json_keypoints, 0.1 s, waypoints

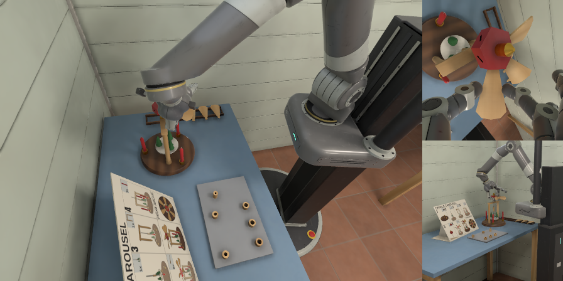R 563 19 277, 1 -58 -81, -23 -79 57, 30, tips 0 -28 176, 30 100 174, 0 25 178, -30 102 174. Base. Camera 473 573 774, -4 -65 -76, -100 -1 6
{"arm": {"points": [562.4, 89.5, 374.6, 569.1, 39.1, 263.1, 557.6, -0.3, 291.2], "thumb": [0.0, -28.3, 175.8], "index": [30.3, 100.2, 173.6], "middle": [0.0, 24.7, 178.4], "ring": [-30.3, 101.8, 173.5]}, "base": [0.0, 0.0, 0.000]}

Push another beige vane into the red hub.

{"arm": {"points": [544.4, 75.7, 373.6, 561.8, 20.1, 267.2, 559.8, -8.4, 287.6], "thumb": [0.0, -22.8, 174.0], "index": [30.3, 100.5, 173.0], "middle": [0.0, 17.3, 176.4], "ring": [-30.3, 101.7, 173.6]}, "base": [0.5, 0.0, 0.000]}
